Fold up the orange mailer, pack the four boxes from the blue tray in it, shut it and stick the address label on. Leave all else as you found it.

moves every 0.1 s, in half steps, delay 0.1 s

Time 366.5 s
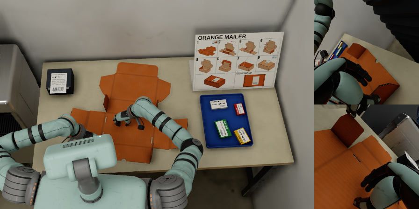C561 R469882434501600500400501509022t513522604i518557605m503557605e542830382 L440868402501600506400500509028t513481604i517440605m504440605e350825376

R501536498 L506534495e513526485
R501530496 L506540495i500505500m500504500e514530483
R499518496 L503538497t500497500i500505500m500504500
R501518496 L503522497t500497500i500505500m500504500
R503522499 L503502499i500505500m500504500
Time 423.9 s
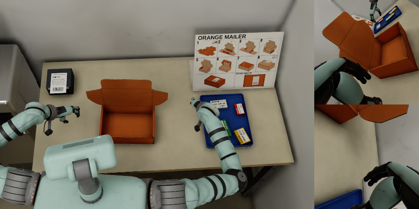C561 R561864448537591520444504582054t513506604i518573605m503572605e579821349 L416849425511599508419514443040t513487605i518435605m504434605e336818362

R590514568509550490500 L499496496
R590514568509550490500
R583514564509546490500
R549508539507530492500
R513500512
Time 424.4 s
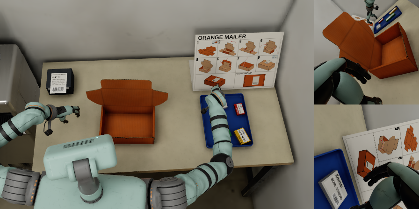C561 R585868465549587507485500599054t513506604i518573605m503572605e569824365 L416849425511599508419514443040t513487605i518435605m504434605e336817362

R500496500
hold
R499498497
hold
hold
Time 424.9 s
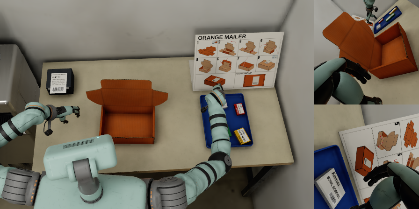C561 R585868466551586507487500599054t513506604i518573605m503572605e567824367 L416849425511599508419514443040t513487605i518435605m504434605e336817362

hold
L499496496
hold
hold
hold
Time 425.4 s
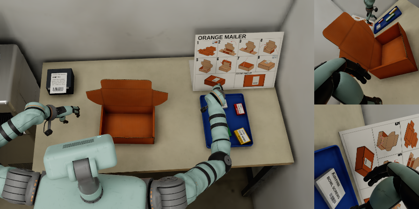C561 R585868466551586507487500599054t513506604i518573605m503572605e567824367 L416849425511599508419514443040t513487605i518435605m504434605e336817362

R501522498499500508500t500497500i500502500m500503500
R501548498496500518500
R501558496496500520500i500502500
R501556496498500518500
R499546497500500513500
